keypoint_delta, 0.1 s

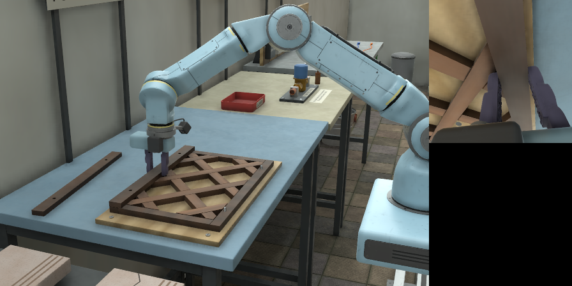R -130 489 1237, 0 100 0, -93 0 37, 29. Base. Camera 530, 0 32 95, 100 1 0

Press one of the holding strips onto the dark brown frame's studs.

R500498500509500496490500504 B500500500
